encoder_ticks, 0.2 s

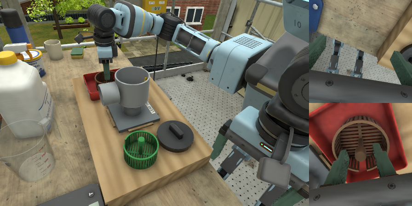R joints 25 97 16 91 97 -102 -151, 402 -594 143, 1 0 -100, -43 -90 0, 42. L joints 146 9 -88 89 -63 97 -98, 432 -20 234, 0 0 -100, 0 -100 0, 110. Torso joints 387. Base. Camera 679 -16 530, -53 -55 -65, -76 64 8
2331,3148,2232,3088,3153,889,330,42,3711,2155,1048,3063,1335,3147,932,110,387,0,0,2048

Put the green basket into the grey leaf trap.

2326,3201,2253,3062,3201,872,322,42,3711,2156,1048,3064,1335,3147,932,110,387,0,0,2048
